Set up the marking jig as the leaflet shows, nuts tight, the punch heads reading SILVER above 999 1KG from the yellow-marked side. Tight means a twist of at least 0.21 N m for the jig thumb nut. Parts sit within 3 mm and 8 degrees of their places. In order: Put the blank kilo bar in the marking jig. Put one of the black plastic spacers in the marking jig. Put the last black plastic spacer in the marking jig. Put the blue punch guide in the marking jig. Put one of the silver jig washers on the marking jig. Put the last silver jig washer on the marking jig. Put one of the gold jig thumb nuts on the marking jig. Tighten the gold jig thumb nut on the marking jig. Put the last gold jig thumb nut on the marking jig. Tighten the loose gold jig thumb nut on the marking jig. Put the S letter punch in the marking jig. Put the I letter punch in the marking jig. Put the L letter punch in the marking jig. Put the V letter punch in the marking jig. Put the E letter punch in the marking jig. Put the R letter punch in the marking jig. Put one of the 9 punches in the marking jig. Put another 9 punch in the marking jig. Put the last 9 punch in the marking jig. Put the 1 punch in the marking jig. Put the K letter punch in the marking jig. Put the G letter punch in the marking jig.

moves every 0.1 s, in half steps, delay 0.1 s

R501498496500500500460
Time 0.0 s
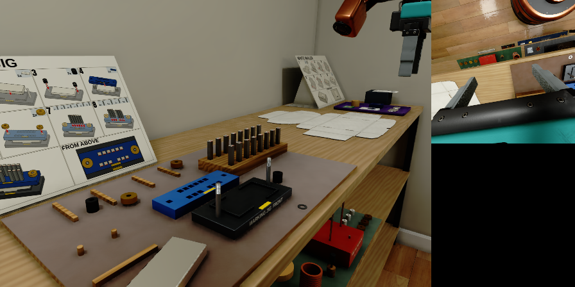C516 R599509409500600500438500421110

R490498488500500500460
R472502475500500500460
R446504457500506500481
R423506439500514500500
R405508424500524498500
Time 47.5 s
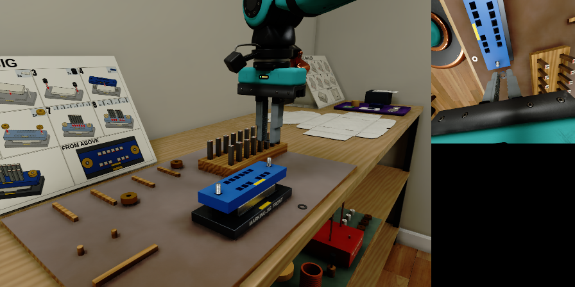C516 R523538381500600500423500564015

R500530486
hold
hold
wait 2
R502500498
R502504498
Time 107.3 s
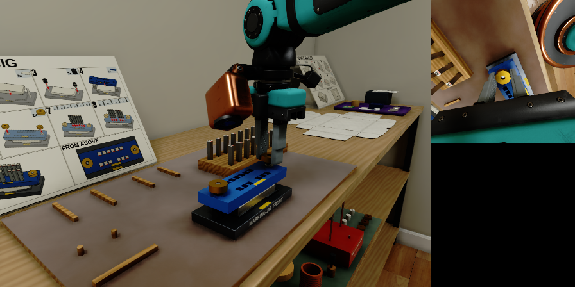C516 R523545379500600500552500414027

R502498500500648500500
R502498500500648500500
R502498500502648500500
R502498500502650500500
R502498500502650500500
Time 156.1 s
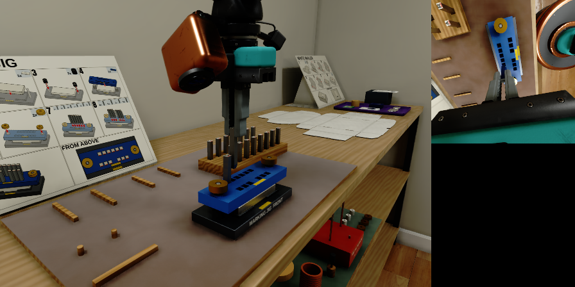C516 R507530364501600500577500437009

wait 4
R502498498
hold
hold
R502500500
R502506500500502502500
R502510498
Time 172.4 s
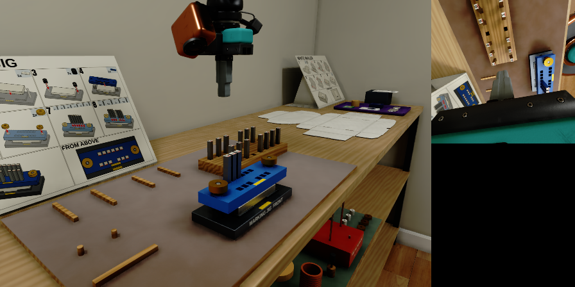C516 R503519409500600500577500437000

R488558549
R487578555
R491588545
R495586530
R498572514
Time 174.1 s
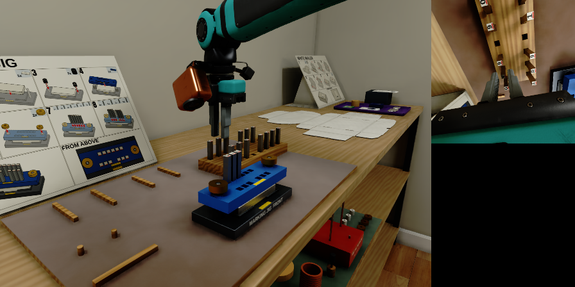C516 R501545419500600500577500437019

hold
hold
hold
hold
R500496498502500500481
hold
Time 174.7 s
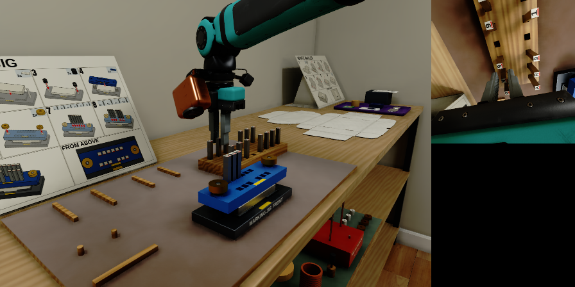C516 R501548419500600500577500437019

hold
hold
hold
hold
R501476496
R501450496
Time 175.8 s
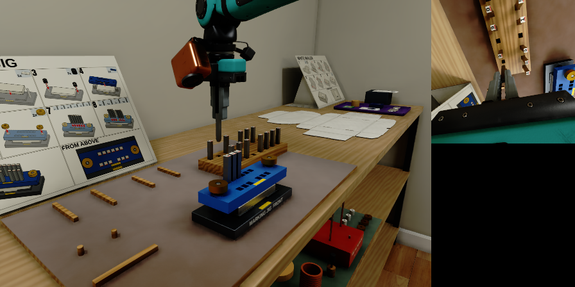C516 R501530418500600500578501437009

R523424396
R532460367
R534480354
R537492350498502500500
R535498352
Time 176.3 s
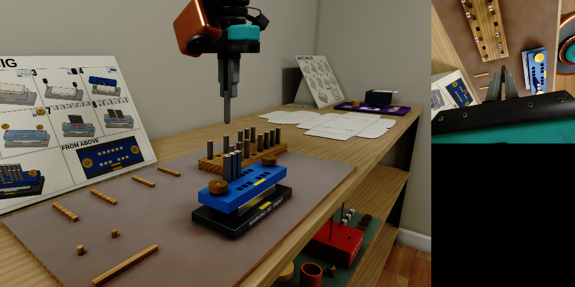C516 R506518397500600501577501437009

R532512357
R528530369
R517552399
R507568434
R498568465
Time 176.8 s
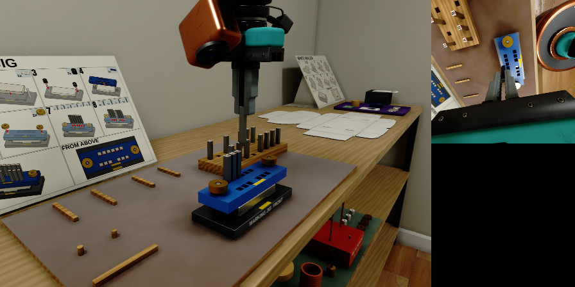C516 R511523372500600501577500436009

R497558483
R497534491
hold
R500504498
hold
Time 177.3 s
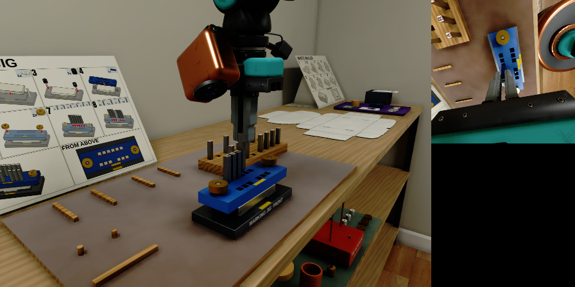C516 R511533369500600500577500436009

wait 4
R502498498
hold
hold
R502500498
R502504498
R502510498
R502512498
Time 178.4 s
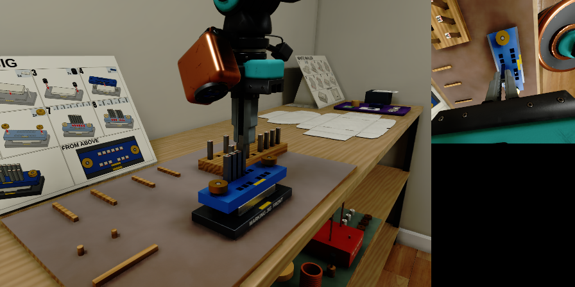C516 R511533369500600500577500436009

R502514498
R500512498
R500514498500498500500
R500514498
R502514498
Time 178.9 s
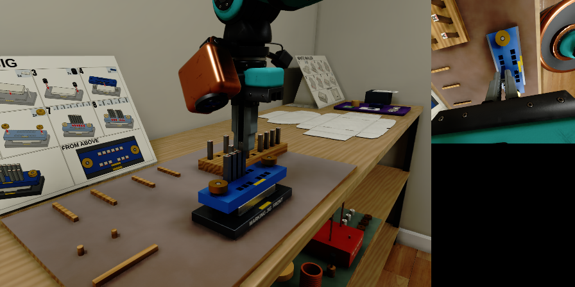C516 R511537369500600500577500436009

R502514498
R502512498
R502510498
hold
hold
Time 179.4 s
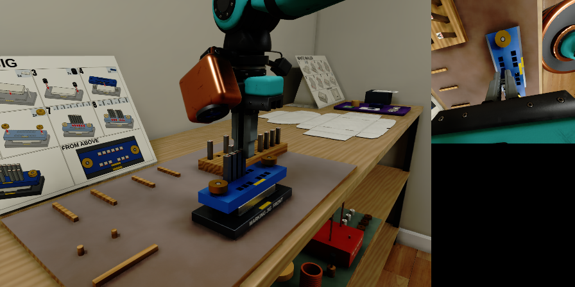C516 R511539369500600500577500437009

hold
R500498498500500498510
hold
R500498498
hold
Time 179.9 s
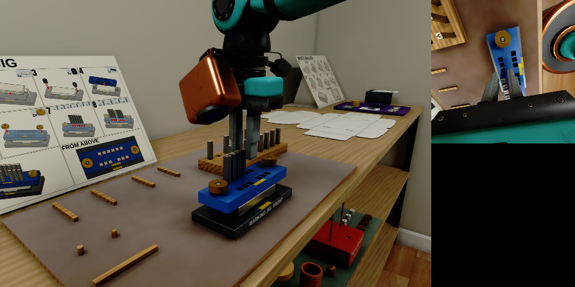C516 R511540369500600500577500437019

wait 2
R502478498
R504456503
R511438522
R520436548
R535452583
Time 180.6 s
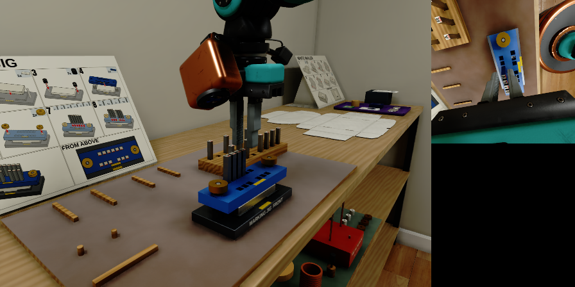C516 R511533371500600500577500437019

R547472609500502500500
R554490626
R557496633
R557498635
R559498635
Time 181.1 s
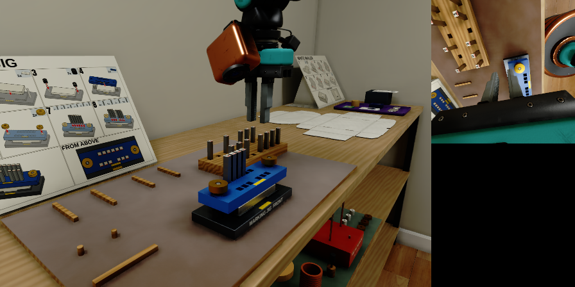C516 R520529393500600500577500436019

R559498635
R559498635502502500500
R557500635
R557500635
R557502635
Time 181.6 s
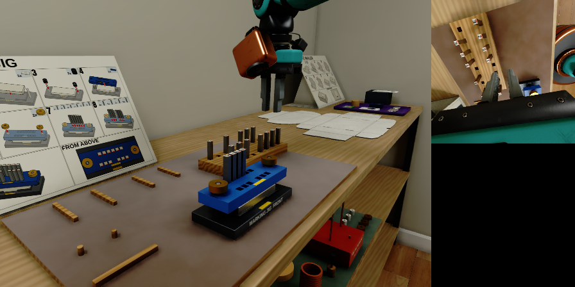C516 R531529419499600499577500436019

R556508631
R547536609
R535564581500502498500
R521584546
R511584522
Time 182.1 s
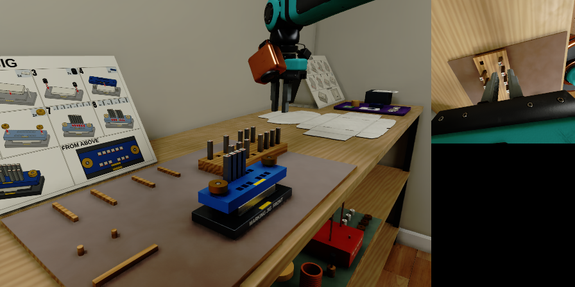C516 R541535442500600499576500435019

R503572505
R500554498
R500532498
R500514498
hold
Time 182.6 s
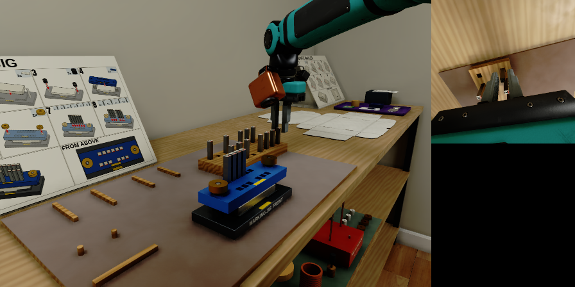C516 R541548444500600500576500435019

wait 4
R499496496
hold
hold
hold
R498496498502498500500
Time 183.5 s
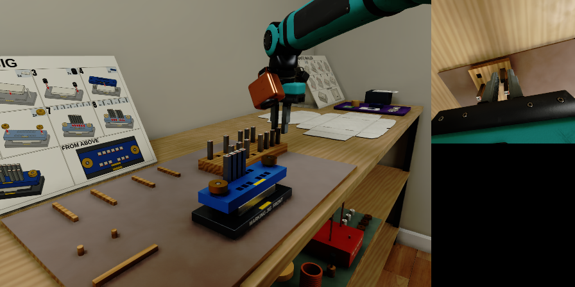C516 R541548444500600500576500435019

hold
hold
R500496498500500500500
hold
hold
hold
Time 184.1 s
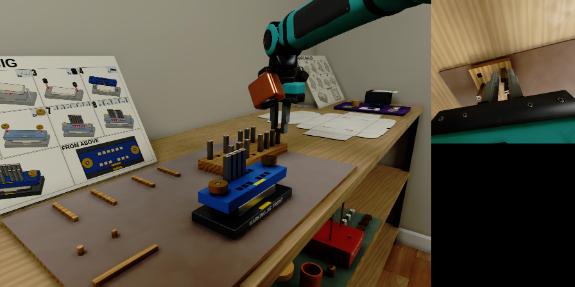C516 R541548444500600500576500435019

R500498498500500500481
hold
hold
hold
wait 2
R501474496
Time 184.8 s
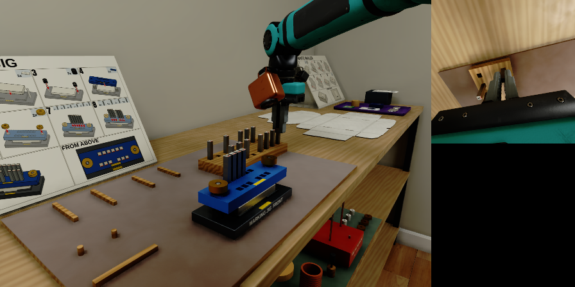C516 R541548444500600500576500435009

R501450496
R501412496
R499386496
R496368485
R489364468
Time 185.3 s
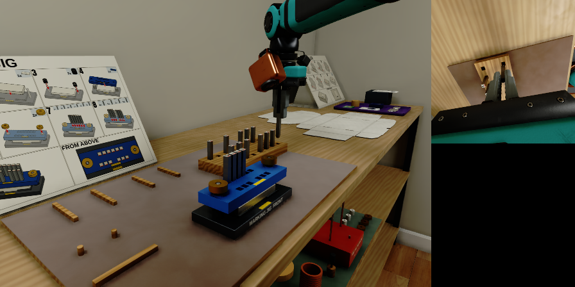C516 R541535444500600500576500435009

R475390431
R462424397
R453460369
R447482355500498500500
R447492353
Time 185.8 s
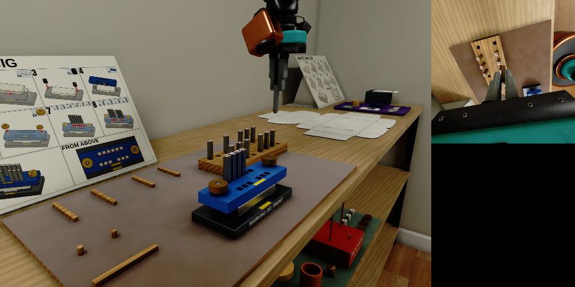C516 R535518428500600500576500435009

R445496351
R445498351
R445498351
R445498351
R445500353
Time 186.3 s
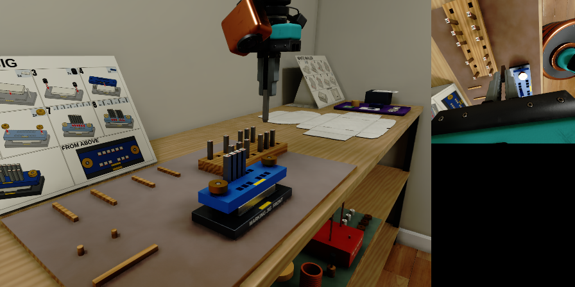C516 R524518399501600501577500436009

R448510358
R450526370
R462550400
R472568435
R483570465
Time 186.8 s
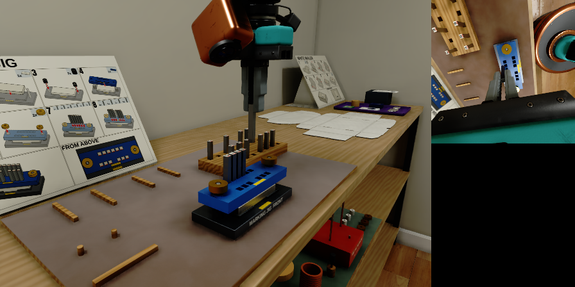C516 R515523375501600501577500436009

R491560482
R495536491500498502500
R499518494
hold
hold
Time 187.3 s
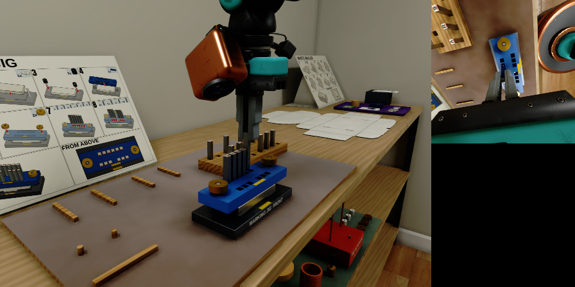C516 R513532372500600500577500437009

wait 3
R502498500
hold
hold
R502500498
R502504498
R502510500
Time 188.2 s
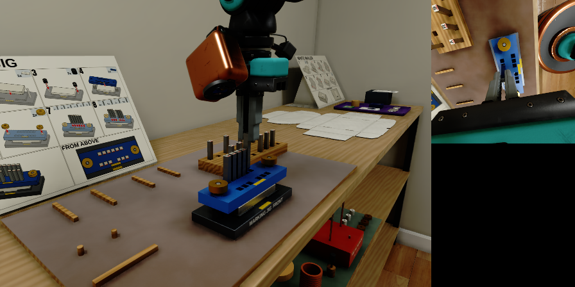C516 R513533372500600500577500437009

R500512500
R500514500
R500514498
R502514498
R502514498
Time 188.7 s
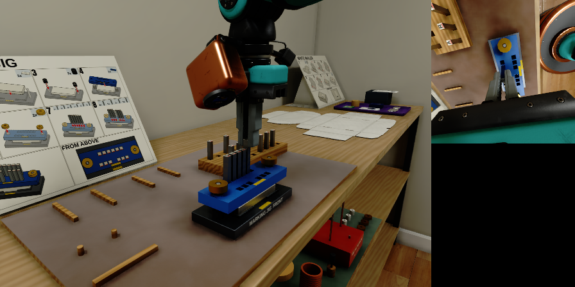C516 R513536372500600500577500437009

R502512498
R500512498
R500512498
R500510498
hold
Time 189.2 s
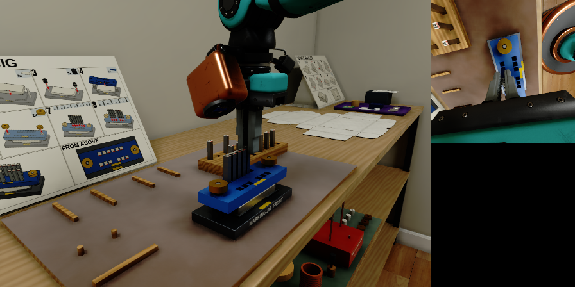C516 R513539372500600500577500437009

hold
R502500498
hold
R502500498500502500510
hold
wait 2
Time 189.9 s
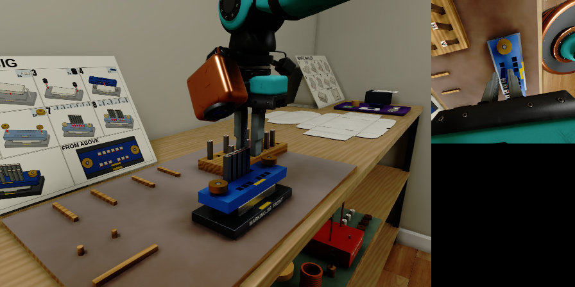C516 R513539372500600500577500436019

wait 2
R500476498
R499454504
R499438528
R500438559
R500456599500498500500
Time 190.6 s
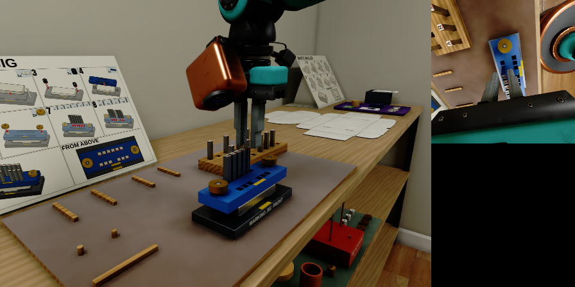C516 R513534373500600500577500436019

R500476626
R501492644
R500504646
R502532626
R500560599
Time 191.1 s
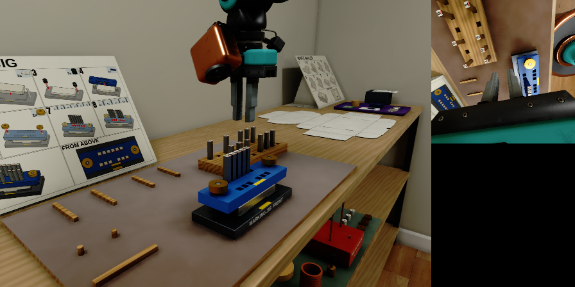C516 R513529396500600499577500437019

R502582559
R501586531
R501576508
R500558500
R500534498
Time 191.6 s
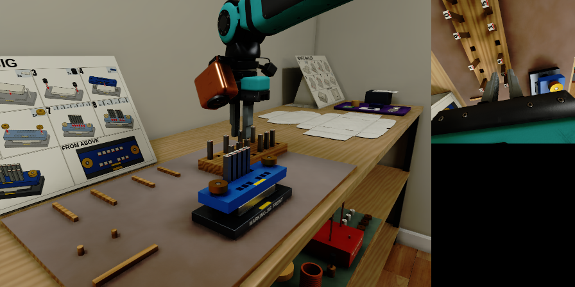C516 R513543409500600500577500437019

hold
R501504496
hold
R501498496
hold
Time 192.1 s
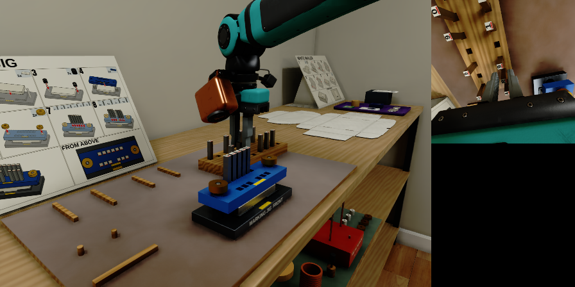C516 R513548409500600500577500437019

R500496498500500500481
hold
hold
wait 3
R501478496
R501454496
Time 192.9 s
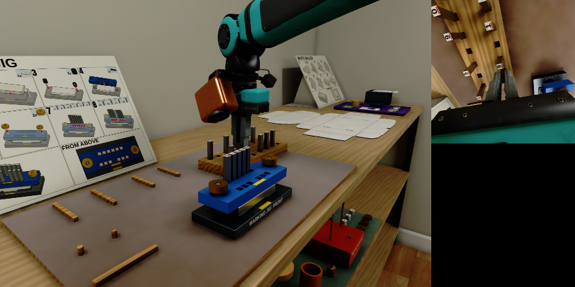C516 R513548409500600500577500437009

R500420498
R501394496
R502376490
R504370476
R507388442
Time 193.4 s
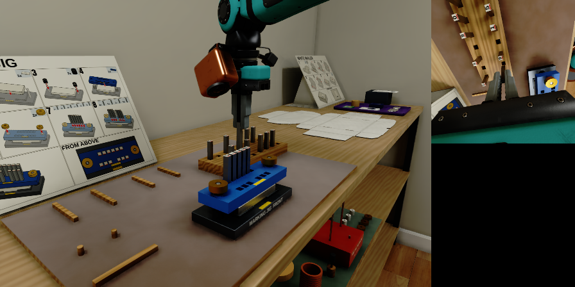C516 R513534409500600500577500437009

R511418407
R516452377
R519478361
R516508365
R512532378
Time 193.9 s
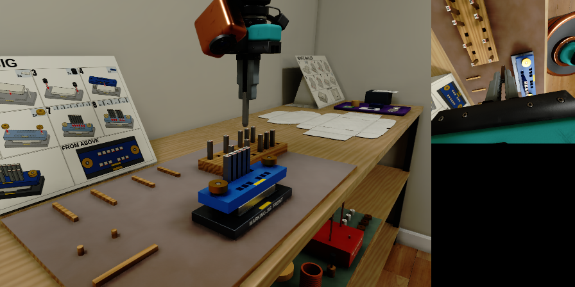C516 R515519393500600500577500437009

R505554410
R500568441
R497566469
R496554485
R497532491
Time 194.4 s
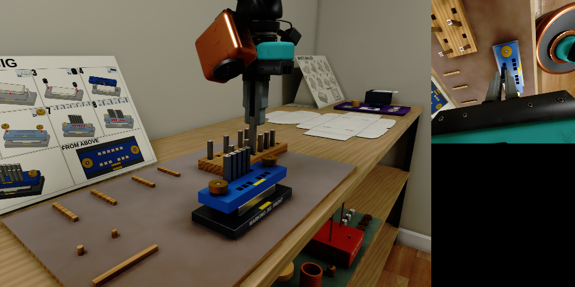C516 R516528376500600500577500437009

hold
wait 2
R500498498
hold
R500500498
R500506498
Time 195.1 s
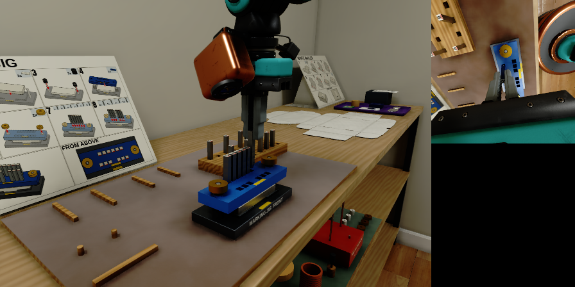C516 R515533375500600500577500437009

R500510498
R500512498
R502512498
R502514498
R502514498
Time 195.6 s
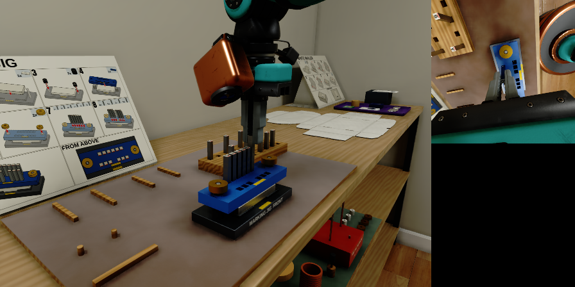C516 R515535375500600500577500437009

R500514498
R500512498
R500512498
R500512498
R502510498500502500500
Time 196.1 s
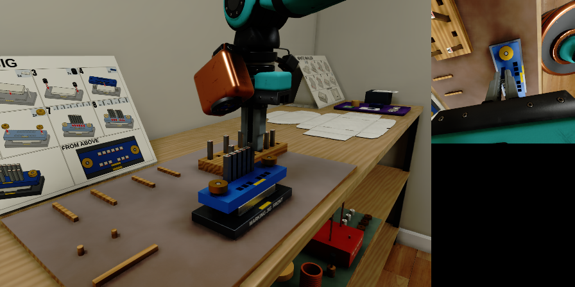C516 R515538375500600500577500437009

hold
R502502498
hold
hold
R500498498500500500510
hold
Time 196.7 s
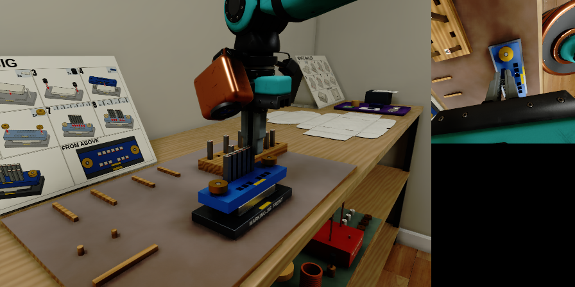C516 R515540375500600500577500436009

hold
hold
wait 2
R502480498
R502460502
R503440519
